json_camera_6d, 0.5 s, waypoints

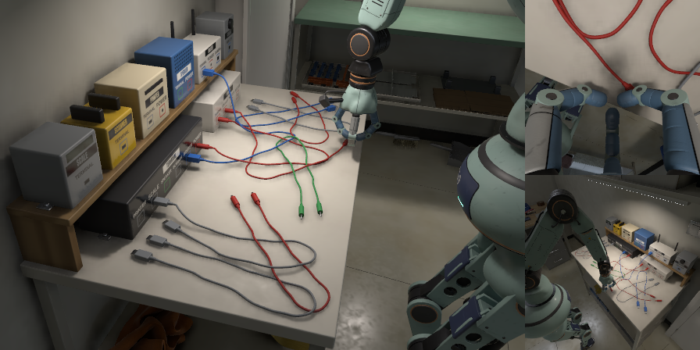R 227 -85 1154, -4 84 54, 28 -51 82, 15, tips 0 -16 131, 13 8 131, -13 8 131. Base. Camera 565, 4 -84 -54
{"arm": {"position": [0.227, -0.085, 1.154], "rotation": [-0.961, -0.178, 0.213, 0.275, -0.509, 0.816], "gripper": 0.015, "thumb": [0.000, -0.016, 0.131], "index": [0.013, 0.008, 0.131], "middle": [-0.013, 0.008, 0.131]}, "base": [0.000, 0.000, 0.000]}

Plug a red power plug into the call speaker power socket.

{"arm": {"position": [0.207, -0.064, 1.170], "rotation": [-0.953, -0.191, 0.234, 0.300, -0.504, 0.810], "gripper": 0.017, "thumb": [0.000, -0.016, 0.132], "index": [0.014, 0.009, 0.132], "middle": [-0.014, 0.008, 0.132]}, "base": [0.000, 0.000, 0.000]}
